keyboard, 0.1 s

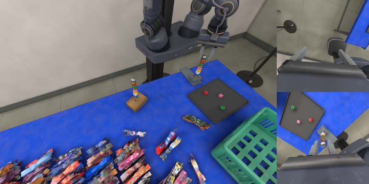R 295 419 511, -1 100 0, -92 -1 38, 31. L 745 284 782, 0 100 0, -86 0 -51, 110. Base. Camera 607, -6 80 59, 100 8 0

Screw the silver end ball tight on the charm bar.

R> q11
